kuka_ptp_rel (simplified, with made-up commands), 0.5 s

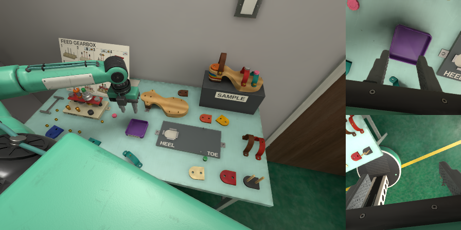R joints 147 61 -120 97 -62 108 -146, 495 -413 522, 0 0 -100, 0 -100 0, 110. L joints 49 80 -61 124 77 -83 65, 427 406 129, 0 1 -100, 37 -93 0, 44. Torso joints 676. Base. Head 27 52. Camera 121 34 660, 55 28 -79, 46 -89 0

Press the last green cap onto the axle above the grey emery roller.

L: PTP_REL {A1 2.67, A2 -16.13, A3 -3.92, A4 4.49, A5 -6.88, A6 -8.11, A7 15.72}
